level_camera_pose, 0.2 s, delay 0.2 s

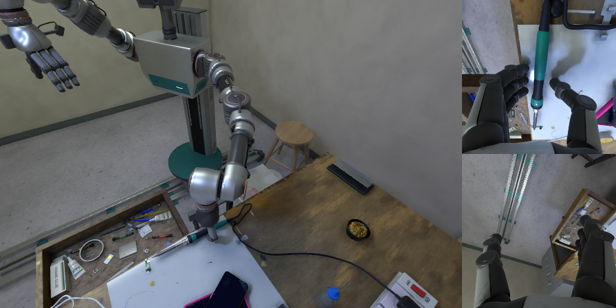R -548 281 624, 0 100 0, 89 0 -46, 126, tips 0 -75 145, 23 74 147, 0 74 147, -23 74 147. L -74 652 321, -6 100 -3, 49 0 -87, 35, tips 0 28 145, 23 -25 147, 0 -25 147, -23 -26 146. Base. Camera 1437, 1 69 72, 100 -1 0
R363570406500600500589500454126t500500500i500500500m500500500r500500500 L481663330494600497549500413035t500500500i500500500m500500500r500500500 B500500500

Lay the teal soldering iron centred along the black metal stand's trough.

L482664330494600496549500413018t500488497i500506498m500508499r500506499
